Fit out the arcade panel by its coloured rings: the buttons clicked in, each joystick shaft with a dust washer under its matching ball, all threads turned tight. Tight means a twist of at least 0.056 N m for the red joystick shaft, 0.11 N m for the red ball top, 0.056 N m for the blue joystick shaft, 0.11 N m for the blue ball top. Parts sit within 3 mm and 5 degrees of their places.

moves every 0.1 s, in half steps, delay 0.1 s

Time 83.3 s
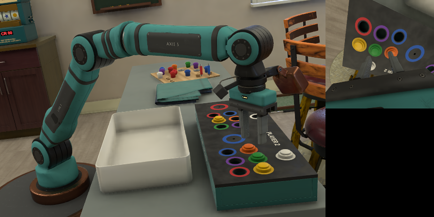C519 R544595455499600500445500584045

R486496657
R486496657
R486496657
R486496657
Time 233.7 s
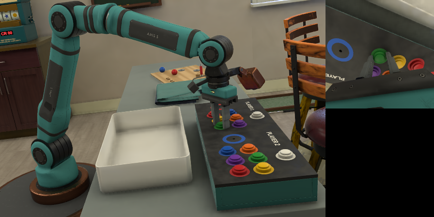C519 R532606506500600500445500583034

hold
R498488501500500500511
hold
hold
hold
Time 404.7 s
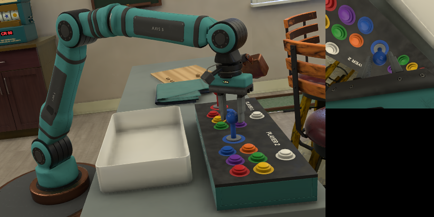C519 R537593481500600500422500562043

R498498501500494500494
R498498501500498500500
R498496501500500500494
hold
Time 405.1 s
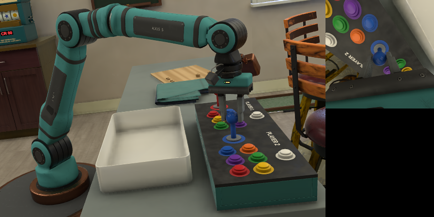C519 R537593481500600500412500547037

R498496501500508500500
R498496501500546500500
R498496501500592500494
R498496501500630500500
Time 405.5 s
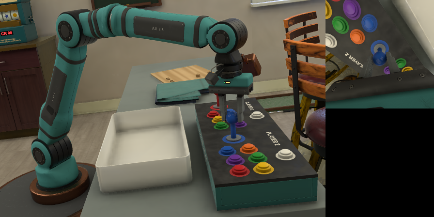C519 R537593481500600500414500552035

R497496502499646498500
R497496502499652498500
R497496502499652498500
R498496501500654500500
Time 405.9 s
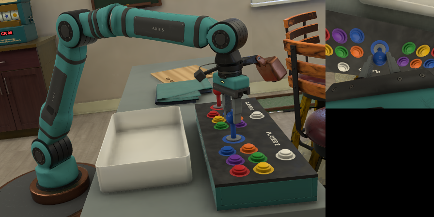C519 R537593481500600500470500596035

R498496501500654500500
R498496501498654501500
R498496501498654501500
R498496501498654501500
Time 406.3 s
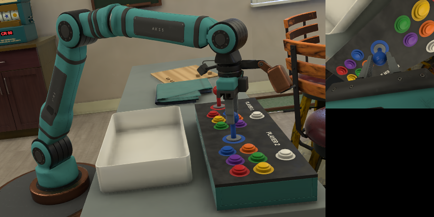C519 R537593481500600501551500586035

R498496501498654501500
R497496502498654501500
R497496502498654501500
R497496502498654501500
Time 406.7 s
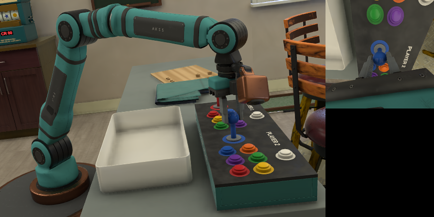C519 R537593481500600500598500520035

R498496501498654501500
R498496501500654500500
R498496501500654500500
R498496501500654500500
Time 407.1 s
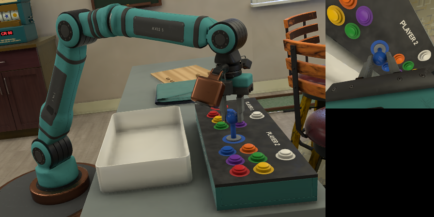C519 R537593481500600500581500441035

R498496501500654500500
R498496501500654500500
R498496501500648500500
R498496501500608500500
